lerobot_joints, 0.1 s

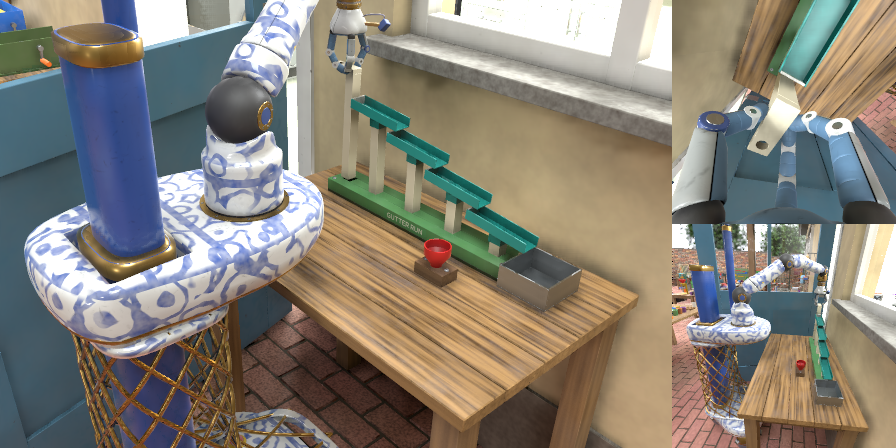R joints -23 48 18 56 -14 77 -142, 570 309 333, 0 0 -100, -100 1 0, 18, tips 0 -27 146, 6 10 141, -5 10 141. Torso joints 581. Base. Camera -510 -922 800, 57 67 -48, 77 -64 1
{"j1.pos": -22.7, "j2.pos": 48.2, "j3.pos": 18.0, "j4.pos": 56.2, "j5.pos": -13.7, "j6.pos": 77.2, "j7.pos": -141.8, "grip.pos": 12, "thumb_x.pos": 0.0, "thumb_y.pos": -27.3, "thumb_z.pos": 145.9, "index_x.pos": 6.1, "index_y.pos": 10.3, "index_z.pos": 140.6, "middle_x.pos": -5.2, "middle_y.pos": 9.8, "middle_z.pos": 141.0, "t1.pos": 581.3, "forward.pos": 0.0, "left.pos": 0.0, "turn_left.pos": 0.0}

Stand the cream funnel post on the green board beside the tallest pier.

{"j1.pos": -23.1, "j2.pos": 48.4, "j3.pos": 18.1, "j4.pos": 54.0, "j5.pos": -13.6, "j6.pos": 79.2, "j7.pos": -141.8, "grip.pos": 2, "thumb_x.pos": 0.0, "thumb_y.pos": 7.8, "thumb_z.pos": 125.9, "index_x.pos": -6.9, "index_y.pos": -13.7, "index_z.pos": 125.6, "middle_x.pos": 8.8, "middle_y.pos": -15.2, "middle_z.pos": 125.0, "t1.pos": 581.3, "forward.pos": 0.0, "left.pos": -0.1, "turn_left.pos": 0.0}
